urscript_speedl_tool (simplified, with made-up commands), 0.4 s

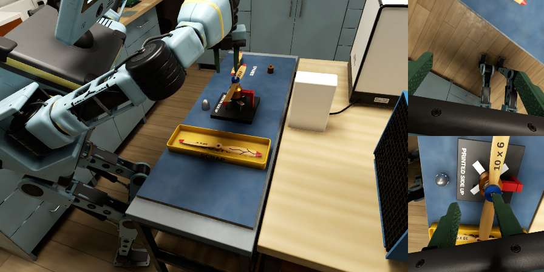R 36 405 762, 1 100 0, 100 -1 -2, 44. L -41 304 1051, 0 100 0, 2 0 -100, 110. Base. Camera 577, -6 67 74, 100 9 0

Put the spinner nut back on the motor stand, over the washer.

right: speedl(in_tool([0.022, -0.124, 0.058, -0.01, 0.01, -1.59]), a=5)
right: rq_move(153)
left: speedl(in_tool([0.000, 0.000, 0.000, 0.00, 0.00, 0.00]), a=5)
left: rq_move(0)
set_base([0.000, 0.000, 0.000])
